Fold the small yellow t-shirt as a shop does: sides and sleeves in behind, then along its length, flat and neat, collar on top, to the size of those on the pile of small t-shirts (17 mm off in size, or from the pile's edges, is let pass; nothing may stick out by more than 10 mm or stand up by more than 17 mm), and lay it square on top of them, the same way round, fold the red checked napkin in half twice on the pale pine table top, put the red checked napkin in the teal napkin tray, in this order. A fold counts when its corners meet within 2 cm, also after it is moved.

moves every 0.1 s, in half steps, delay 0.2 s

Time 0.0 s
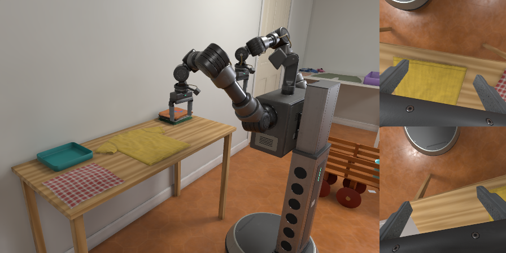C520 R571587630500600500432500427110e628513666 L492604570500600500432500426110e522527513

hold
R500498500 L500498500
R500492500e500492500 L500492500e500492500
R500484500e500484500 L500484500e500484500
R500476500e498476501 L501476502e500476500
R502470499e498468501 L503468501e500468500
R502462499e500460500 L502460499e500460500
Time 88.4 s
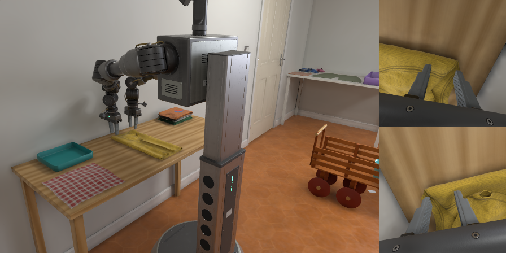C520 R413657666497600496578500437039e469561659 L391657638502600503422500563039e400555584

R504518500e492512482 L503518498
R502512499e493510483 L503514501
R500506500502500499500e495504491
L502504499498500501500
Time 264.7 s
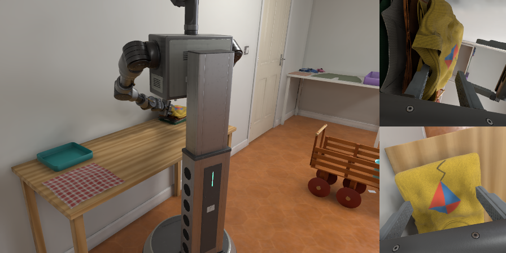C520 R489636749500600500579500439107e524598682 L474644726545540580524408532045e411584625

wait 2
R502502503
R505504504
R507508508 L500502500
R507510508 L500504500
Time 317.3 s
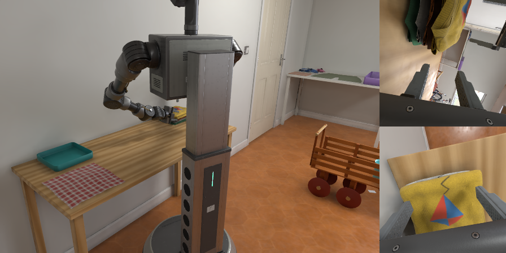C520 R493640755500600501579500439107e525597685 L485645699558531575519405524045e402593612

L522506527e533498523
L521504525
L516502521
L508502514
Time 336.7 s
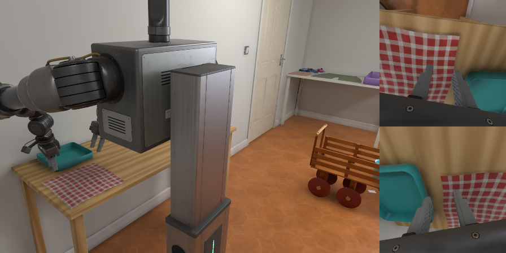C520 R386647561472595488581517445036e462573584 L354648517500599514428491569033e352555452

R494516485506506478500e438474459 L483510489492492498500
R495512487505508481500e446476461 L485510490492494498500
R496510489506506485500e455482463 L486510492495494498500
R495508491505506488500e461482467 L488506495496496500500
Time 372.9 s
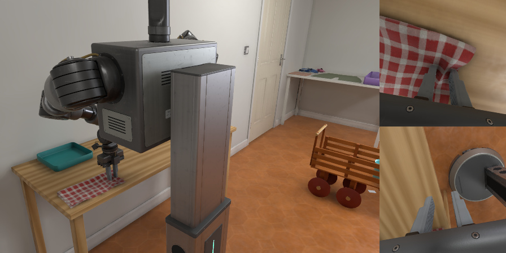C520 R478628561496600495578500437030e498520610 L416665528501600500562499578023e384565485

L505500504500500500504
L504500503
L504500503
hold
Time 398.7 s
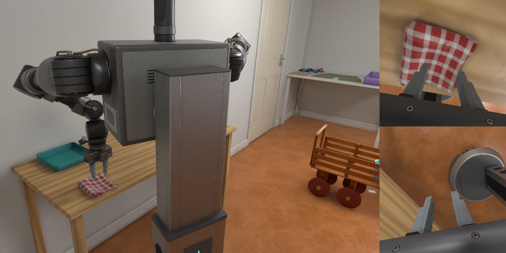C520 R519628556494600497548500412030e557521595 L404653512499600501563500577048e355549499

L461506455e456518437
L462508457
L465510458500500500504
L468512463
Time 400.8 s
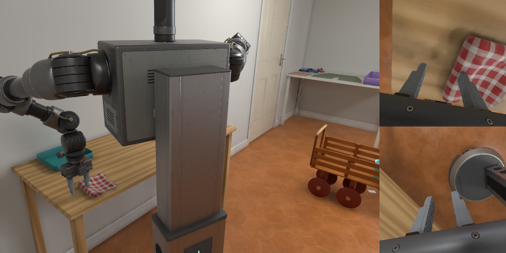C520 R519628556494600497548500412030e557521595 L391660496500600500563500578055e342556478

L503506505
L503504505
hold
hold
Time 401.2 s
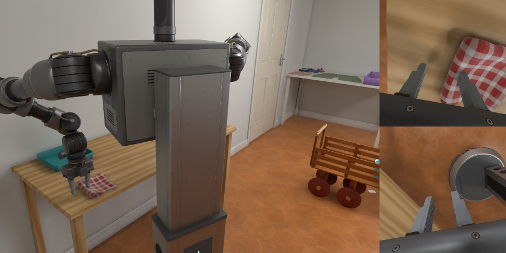C520 R519628557494600497548500412030e557521595 L391662497500600500563500578055e343557479

L500500500
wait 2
L500494500
L501486497
L501480493
L502480487
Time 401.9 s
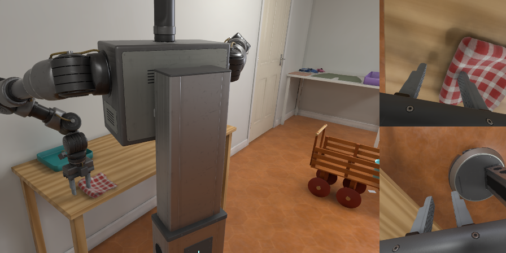C520 R519628557494600497548500412030e557521595 L391661497500600500563500578055e343556479

L504482482
L505486476
L509492470
L511496466e496518480
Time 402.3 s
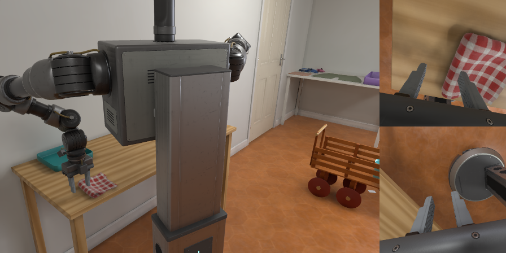C520 R519628556494600497548500412030e557521595 L392657494500600500563500578055e342554478

L510502469e497524479
L511506474e500522484
L508510482
L507510487
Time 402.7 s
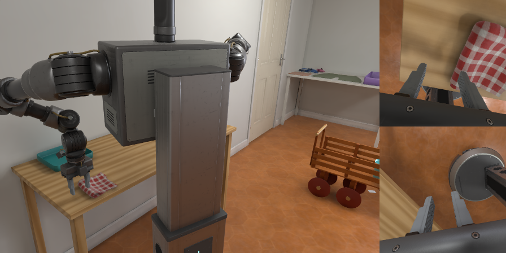C520 R519628556494600497548500412030e557521595 L394657488500600500563500578055e341558474

L505512493
L502512499
L502510503
L505510504
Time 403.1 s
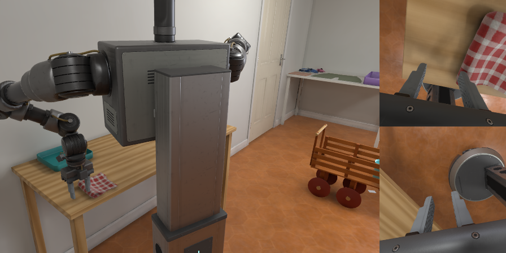C520 R519628557494600497548500412030e557521595 L395659486500600500563500578055e341560473

L505508504
L503508505
L504506507
L506506506
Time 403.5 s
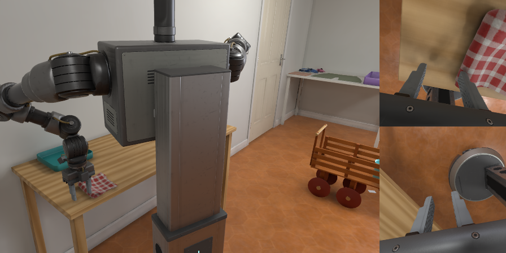C520 R519628557494600497548500412030e557521595 L396661487500600500563500578055e342561474

L504504507
L504502507
L503502505
hold
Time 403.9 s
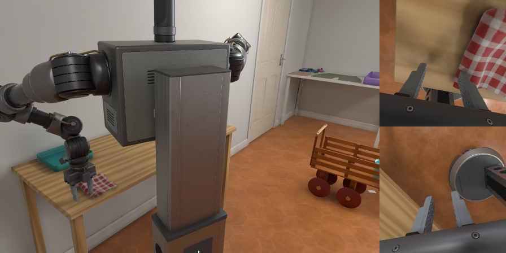C520 R519628556494600497548500412030e557521595 L397662488500600500563500578055e343562475

hold
hold
L504500503
L505500504498500501504
L507502508
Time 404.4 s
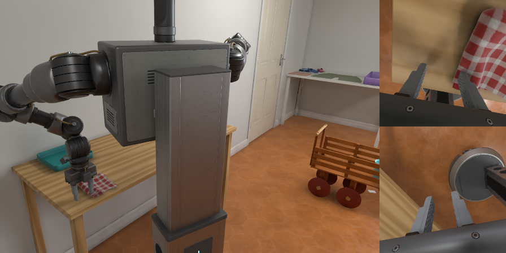C520 R519628556494600497548500412030e557521595 L397662489500600500563500578055e344562476

L507502508500500500507
L510502510
L511502512500500500504
L512502514
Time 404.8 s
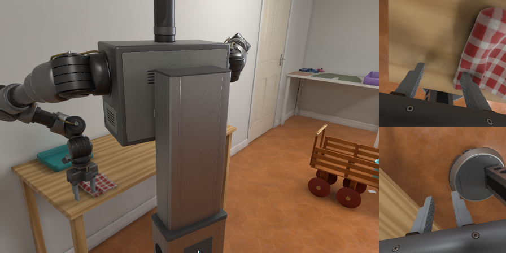C520 R519628557494600497548500412030e557521595 L398663490500600500563500578062e345563478

L512502514500498500504
L515502515
L515500515500500500504
L513500516
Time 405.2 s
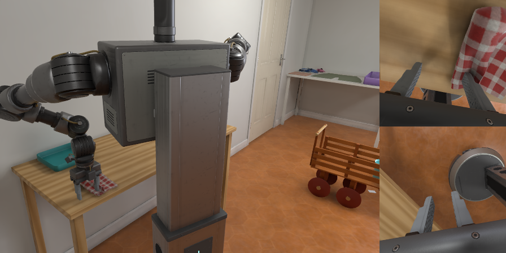C520 R519628557494600497548500412030e557521595 L401663493500600500562500578069e348564482

L513500516500500500504
L513500516
L513500516500500500504
L513500516
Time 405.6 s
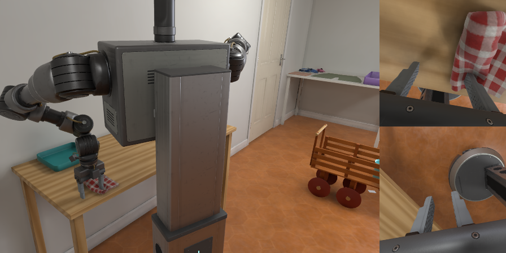C520 R519628556494600497548500412030e557521595 L404663496500600500562500578077e350565486

L513500516500500500504
L513500516
L513500516500500500503
L512500514
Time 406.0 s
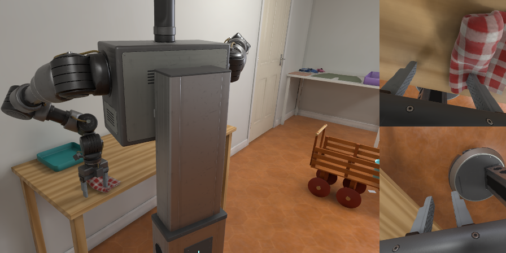C520 R519628556494600497548500412030e557521595 L407663499500600500562500578085e353565489

L512500514
L510500510e511496517
L509500509500500500504
L507500508
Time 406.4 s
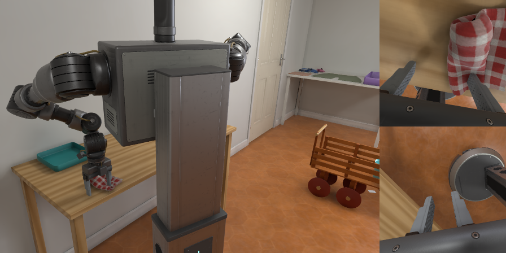C520 R519628557494600497548500412030e557521595 L409663502500600500562500578088e356565492

L503500505
hold
hold
hold
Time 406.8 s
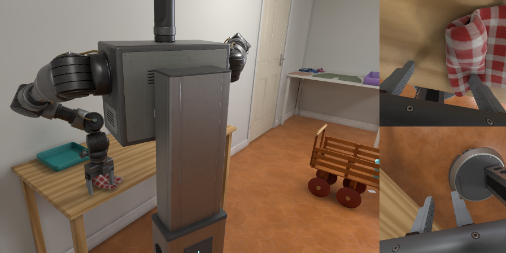C520 R519628557494600497548500412030e557521595 L410663504500600499562500578092e357565494

hold
L500500496502502499500
L498500492
L493500488
L491500489
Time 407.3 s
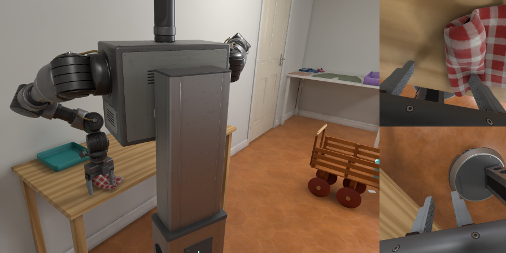C520 R519628557494600497548500412030e557521595 L410663503500600500563500578092e356565493

L490500487
L492500486
L492500486
L492500486
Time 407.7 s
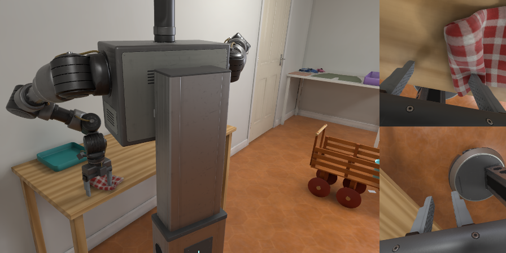C520 R519628557494600497548500412030e557521595 L408663500500600500563500578092e354565490

L492502486
L492502486
L492500486
L493500488
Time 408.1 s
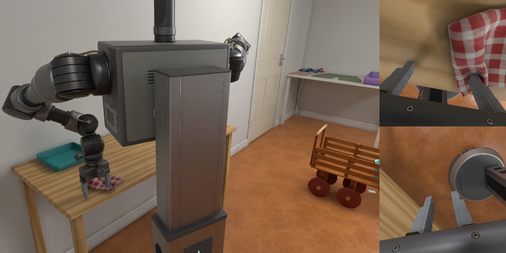C520 R519628556494600497548500412030e557521595 L407664498500600500563500578092e352565488

L494500490
L495500491
L494500494
hold
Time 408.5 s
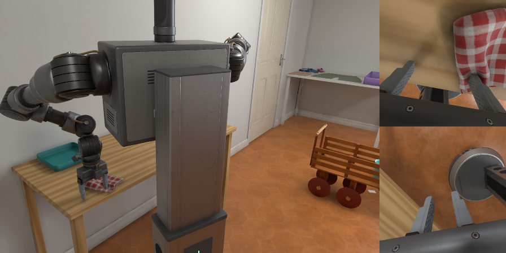C520 R519628556494600497548500412030e557521595 L405664495500600500563499578092e351565486

hold
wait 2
L502502499
hold
L500504500
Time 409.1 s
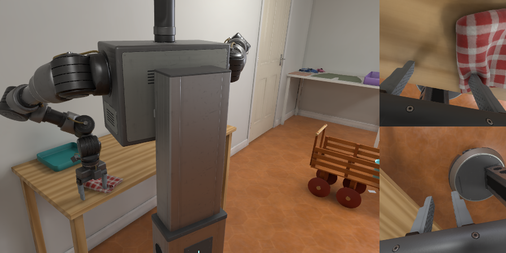C520 R519628557494600497548500412030e557521595 L405664495500600500563500578092e350565485

hold
hold
L500502500
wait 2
L499502498
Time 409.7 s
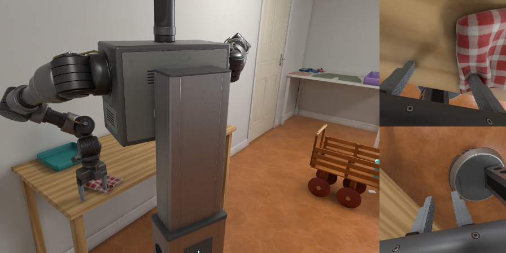C520 R519628556494600497548500412030e557521595 L405664495500600500563499578092e350566485

hold
hold
hold
hold
L496502497499500503500
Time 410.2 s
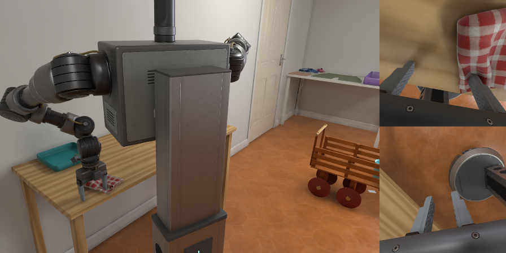C520 R519628556494600497548500412030e557521595 L405664495501600501563499578093e350566485

L494502497499502503500
L490502494498504501500
L486502492498506501500
L485500490498508501500
L484502488500508500500
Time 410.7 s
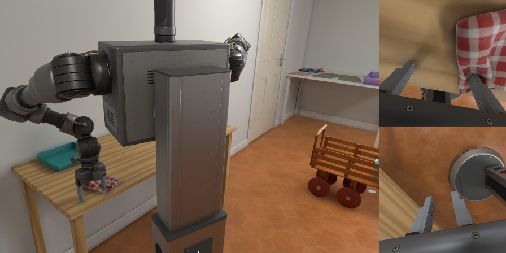C520 R519628557494600497548500412030e557521595 L403665494500600500565500576092e349565484

L482502487500508500500
L481502486500508500500
L479500487498510501500
L480502488498510501500
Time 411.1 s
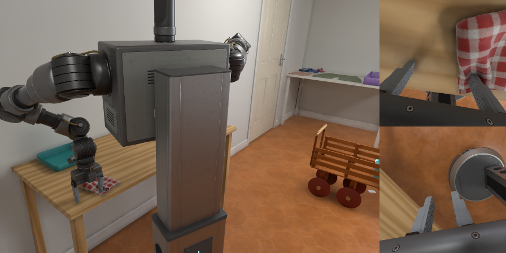C520 R519628556494600497548500412030e557521595 L400665492500600500569500572092e347565480

L480502488500510500500
L482502487500508500500
L481502486500510500500
L482502487500510500500
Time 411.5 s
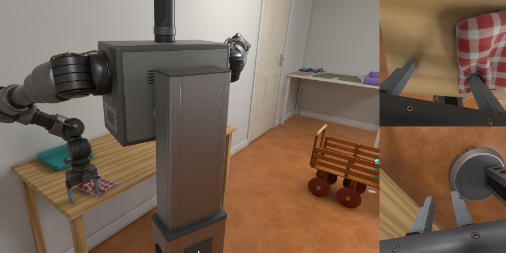C520 R519628557494600497548500412030e557521595 L396665489500600500574500567093e344563475

L480502488501510502500
L480502488499508503500
L481502486498508501500
L482502487498508501500
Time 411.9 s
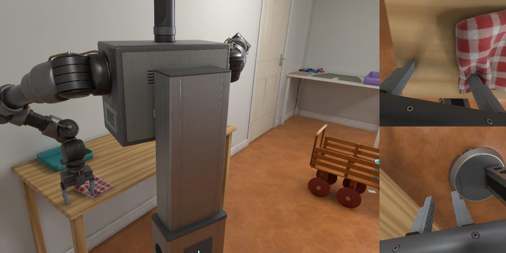C520 R519628556494600497548500412030e557521595 L392665487500600500578500562093e341562471

L482502487500510500500
L483502489500508500500
L485502490498506501500
L489502492498504501500
